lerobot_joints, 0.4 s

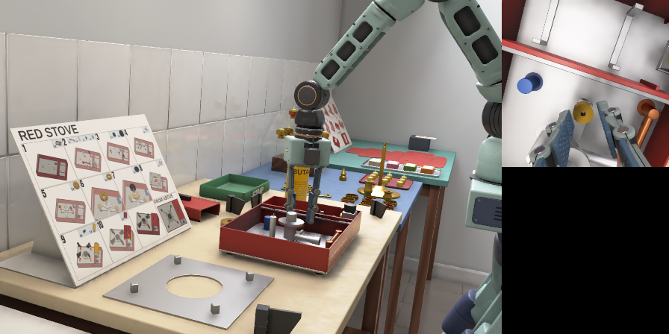R joints -39 36 -26 112 26 37 52, 458 138 889, -1 0 -100, -83 -56 0, 34. Torso joints 384. Base. Camera 110 1331 1236, 37 -91 -19, -92 -39 8
{"j1.pos": -38.7, "j2.pos": 36.4, "j3.pos": -25.9, "j4.pos": 112.4, "j5.pos": 25.8, "j6.pos": 37.2, "j7.pos": 51.8, "grip.pos": 25, "t1.pos": 384.3, "forward.pos": 0.0, "left.pos": 0.0, "turn_left.pos": 0.0}

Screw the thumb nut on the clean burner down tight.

{"j1.pos": -27.5, "j2.pos": 34.0, "j3.pos": -12.1, "j4.pos": 112.4, "j5.pos": 12.5, "j6.pos": 35.1, "j7.pos": 9.2, "grip.pos": 25, "t1.pos": 384.3, "forward.pos": 0.0, "left.pos": 0.1, "turn_left.pos": 0.0}
